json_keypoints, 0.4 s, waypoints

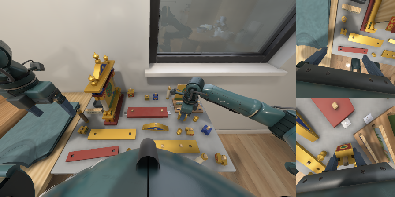R 434 -196 51, 0 -1 -100, 92 -39 1, 43. L 319 329 231, 0 0 -100, 0 -100 0, 110. Base. Head 0 46. Camera 110 0 516, 70 0 -72, 0 -100 0
{"right": {"points": [433.2, -195.2, 170.9, 404.6, -183.8, 50.7, 462.9, -208.5, 51.1]}, "left": {"points": [318.8, 329.5, 350.9, 318.9, 264.5, 230.9, 318.7, 394.5, 230.8]}, "base": [0.0, 0.0, 0.000], "head": [-0.001, 0.798]}

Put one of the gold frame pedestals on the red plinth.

{"right": {"points": [445.3, -118.7, 187.5, 428.6, -98.9, 67.3, 463.8, -139.2, 67.7]}, "left": {"points": [319.0, 329.6, 350.9, 319.2, 264.5, 231.0, 319.0, 394.5, 230.9]}, "base": [-0.1, 0.0, 0.000]}
